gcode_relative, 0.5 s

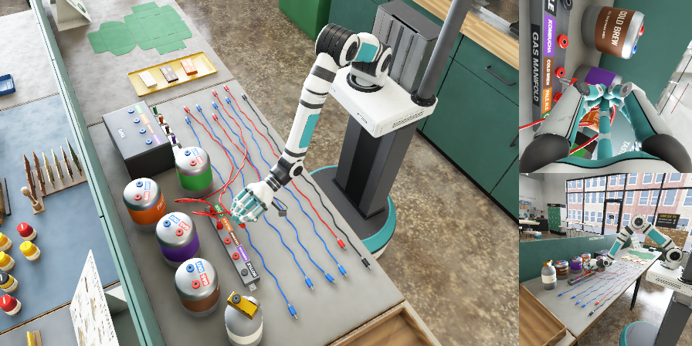R 735 239 162, 91 19 -37, 40 -61 68, 7, tips 0 -10 145, 5 -1 142, 8 9 145, -9 8 145, -14 -4 141. Base. Camera 1008 910 1285, -30 -56 -78, -88 47 0

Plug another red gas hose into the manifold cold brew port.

G91 G1 X42.9 Y-4.6 Z-30.4 A-11.6 B-10.4 C1.6 S9.0
